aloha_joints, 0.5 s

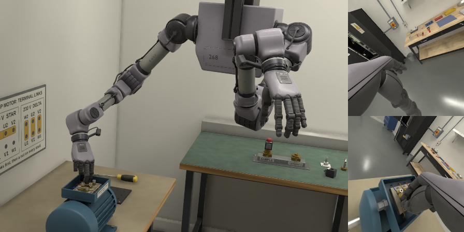R joints -15 43 94 74 -55 -58, 352 -431 214, -1 0 -100, 67 74 -1, 0, tips 14 41 124, 21 55 125, 5 57 125, -11 40 59, -27 38 55. L joints 42 -13 102 -36 -110 20, 564 263 599, 0 0 -100, -80 -61 0, 96, tips 15 12 123, 26 -105 124, 5 -106 125, -16 -106 122, -40 -102 103. Torso joints 719. Base. Camera 1638 436 883, -89 -37 -26, -40 91 7
[0.729, -0.222, 1.779, -0.632, -1.916, 0.353, 1.00, 0.015, 0.012, 0.123, 0.026, -0.105, 0.124, 0.005, -0.106, 0.125, -0.016, -0.106, 0.122, -0.040, -0.102, 0.103, -0.265, 0.749, 1.635, 1.287, -0.956, -1.021, 0.00, 0.014, 0.041, 0.124, 0.021, 0.055, 0.125, 0.005, 0.057, 0.125, -0.011, 0.040, 0.059, -0.027, 0.038, 0.055, 0.719, 0.000, 0.000, 0.000]

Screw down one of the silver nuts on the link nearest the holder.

[0.728, -0.224, 1.779, -0.635, -1.914, 0.353, 1.00, 0.015, 0.012, 0.123, 0.026, -0.105, 0.124, 0.005, -0.106, 0.125, -0.016, -0.106, 0.122, -0.040, -0.102, 0.103, -0.422, 0.510, 1.787, 0.290, -0.715, 0.306, 0.00, 0.018, 0.058, 0.117, 0.020, 0.044, 0.120, 0.005, 0.047, 0.120, -0.011, 0.041, 0.057, -0.027, 0.039, 0.052, 0.719, 0.000, 0.000, 0.000]
